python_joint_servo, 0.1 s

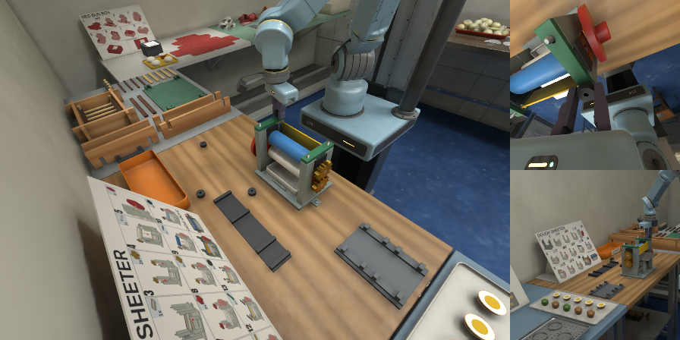R joints -56 27 -70 129 22 57 141, 417 11 196, -1 3 -100, -24 -97 -2, 23. Torso joints 539. Base. Camera 815 449 539, -41 -58 -70, -78 62 -6
arm.servo_j([-0.986, 0.475, -1.217, 2.247, 0.382, 0.987, 2.460])
arm.gripper.move(0.023)
torso.move(0.539)
base.move(0.000, 0.000, 0.000)

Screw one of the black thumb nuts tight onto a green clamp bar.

arm.servo_j([-1.023, 0.503, -1.270, 2.256, 0.420, 1.007, 2.625])
arm.gripper.move(0.000)
